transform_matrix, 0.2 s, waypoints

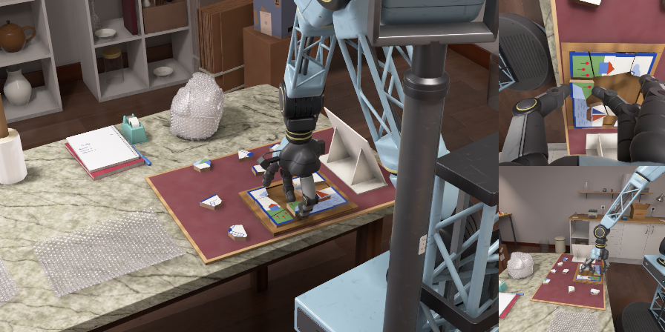R 511 -40 820, 2 0 -100, 98 -20 2, 39, tips 0 -33 176, 30 106 170, 0 29 178, -30 108 170. Base. Camera -690 913 1878, 70 -48 -53, -57 -82 -2
matrix: 0.195 0.980 0.024 0.511 0.981 -0.195 -0.004 -0.040 0.001 0.025 -1.000 0.820; gripper: 0.039; thumb: 0.000 -0.033 0.176; index: 0.030 0.106 0.170; middle: 0.000 0.029 0.178; ring: -0.030 0.108 0.170
base: 0.000 0.000 0.000

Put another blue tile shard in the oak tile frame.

matrix: 0.187 0.982 0.032 0.512 0.982 -0.187 -0.008 -0.039 -0.002 0.033 -0.999 0.815; gripper: 0.024; thumb: 0.000 -0.028 0.175; index: 0.030 0.106 0.171; middle: 0.000 0.021 0.176
